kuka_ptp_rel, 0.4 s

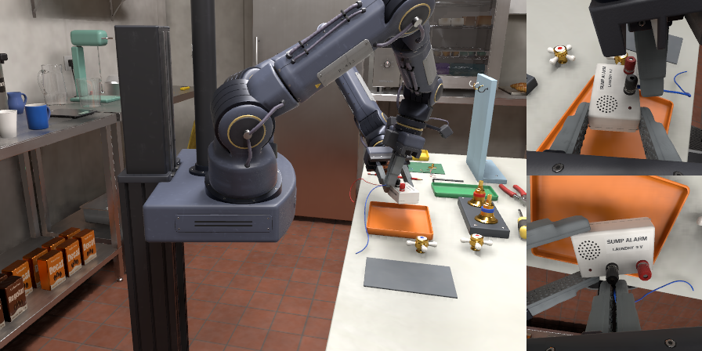R joints -10 55 24 91 147 -66 48, 409 1 118, -26 -2 -97, 9 -100 0, 4. L joints 33 57 30 111 36 26 45, 438 35 90, 9 -86 -50, -100 -10 -1, 49. Torso joints 574. Base. Camera 99 -1072 453, 0 96 -29, 100 0 0

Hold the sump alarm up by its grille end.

R: PTP_REL {A1 -0.24, A2 -0.10, A3 -0.06, A4 0.10, A5 -0.16, A6 0.01, A7 0.22}
R: GRIP(19.6)
L: GRIP(39.0)
